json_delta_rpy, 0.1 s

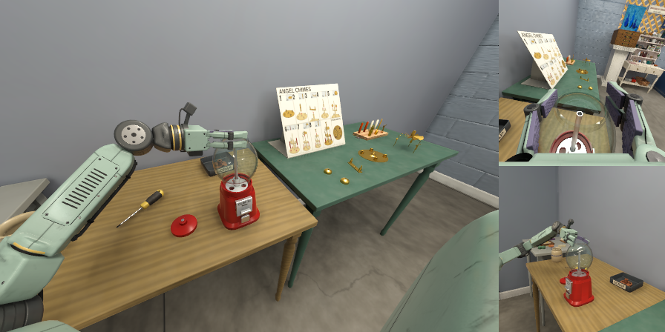R 638 -268 324, -9 -98 -18, -99 6 15, 81. Base. Camera 230 -49 521, 70 -46 -55, -55 -83 0

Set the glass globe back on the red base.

{"arm": {"position": {"x": 0.0, "y": -0.1, "z": -2.8}, "grip": 0.58}}
